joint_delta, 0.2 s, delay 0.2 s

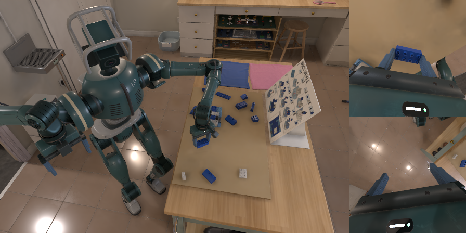R joints -5 126 34 101 -47 104 -150, 340 -341 378, 0 0 -100, 0 100 0, 110. L joints 87 50 -93 111 -93 86 43, 424 202 65, 0 1 -100, -31 -95 0, 63. Torso joints 391. Base. Camera 913 -365 1008, -54 45 -71, 68 74 -5

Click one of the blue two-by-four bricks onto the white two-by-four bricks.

L520729530590533535113490 B500500500
